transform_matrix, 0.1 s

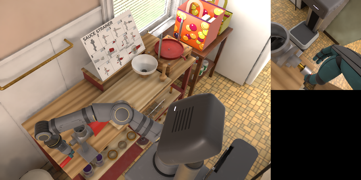R 448 288 202, 45 -14 -88, -89 -5 -45, 42, tips 13 12 104, 18 67 105, 4 67 105. Base. Camera -102 424 1220, 42 -47 -78, -74 -67 1
matrix: -0.012 -0.894 0.448 0.448 -0.989 -0.055 -0.135 0.288 0.145 -0.445 -0.884 0.202; gripper: 0.042; thumb: 0.013 0.012 0.104; index: 0.018 0.067 0.105; middle: 0.004 0.067 0.105
base: 0.000 0.000 0.000

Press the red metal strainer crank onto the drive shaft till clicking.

matrix: 0.007 -0.891 0.453 0.450 -0.990 -0.068 -0.120 0.290 0.138 -0.448 -0.883 0.198
